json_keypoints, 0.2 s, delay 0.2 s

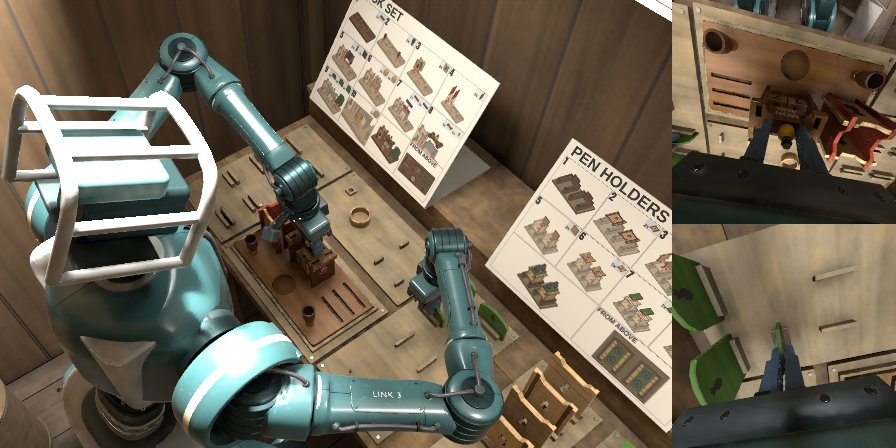R 485 -205 36, 0 1 -100, -99 10 0, 5. L 377 34 108, 11 -1 -99, 11 99 0, 34. Base. Camera -95 -573 1191, 40 45 -80, 74 -67 -1
{"right": {"points": [484.8, -205.7, 156.2, 497.1, -206.1, 36.2, 472.3, -203.5, 36.2]}, "left": {"points": [363.3, 35.8, 227.3, 379.6, 61.1, 108.0, 373.5, 7.1, 108.1]}, "base": [0.0, 0.0, 0.000]}

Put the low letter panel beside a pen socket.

{"right": {"points": [485.3, -206.0, 173.7, 495.3, -206.1, 53.7, 475.1, -204.1, 53.8]}, "left": {"points": [359.8, 36.6, 257.2, 376.2, 61.9, 138.0, 370.1, 7.9, 138.0]}, "base": [-0.2, 0.0, 0.000]}
